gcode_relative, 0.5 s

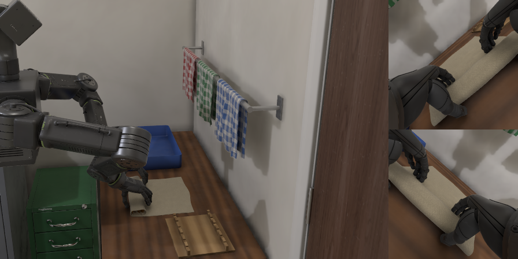R 416 -17 17, 12 11 -99, 99 6 13, 55, tips 13 6 105, 18 74 105, 4 75 105, -10 75 102, -23 76 91. L 429 120 17, 9 -13 -99, -97 19 -12, 60, tips 12 -3 104, 18 -75 105, 3 -76 105, -11 -76 102, -23 -77 91. Base. Camera 205 -1436 781, 26 91 -33, 96 -27 2

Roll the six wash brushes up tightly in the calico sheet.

T1 G91 G1 X0.0 Y0.1 Z0.6 A-0.2 B-2.0 C0.0 S43.8
T1 M100 (thumb) 0.1 5.0 0.0
T1 M100 (index) -0.1 -5.6 0.0
T1 M100 (middle) 0.1 -7.0 0.0
T1 M100 (ring) 0.0 -5.7 0.0
T1 M100 (little) 0.1 -6.4 0.4
T2 G91 G1 X0.0 Y0.6 Z0.7 A-0.2 B-2.3 C0.0 S43.7
T2 M100 (thumb) 0.1 -4.9 0.0
T2 M100 (index) -0.1 6.6 0.0
T2 M100 (middle) 0.1 7.1 0.0
T2 M100 (ring) 0.0 6.3 0.0
T2 M100 (little) 0.1 6.4 0.2
